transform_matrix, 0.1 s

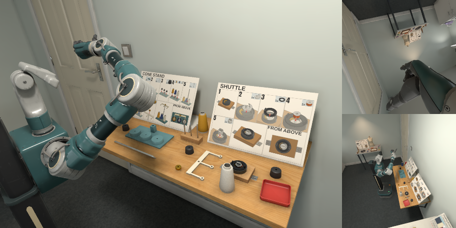R 379 206 508, 40 85 33, -73 52 -45, 72, tips 15 -12 123, 15 106 124, 6 44 75, -10 40 66, -22 39 60. Base. Camera -57 -882 664, 57 68 -46, 73 -68 -10
matrix: 0.550 -0.731 0.405 0.379 0.059 0.517 0.854 0.206 -0.833 -0.445 0.328 0.508; gripper: 0.072; thumb: 0.015 -0.012 0.123; index: 0.015 0.106 0.124; middle: 0.006 0.044 0.075; ring: -0.010 0.040 0.066; little: -0.022 0.039 0.060
base: 0.000 0.000 0.000

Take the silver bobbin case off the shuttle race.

matrix: 0.190 -0.715 0.673 0.450 0.170 0.699 0.695 0.163 -0.967 -0.018 0.254 0.512; index: 0.016 0.106 0.124; middle: 0.006 0.043 0.075; ring: -0.010 0.040 0.067; little: -0.021 0.039 0.060
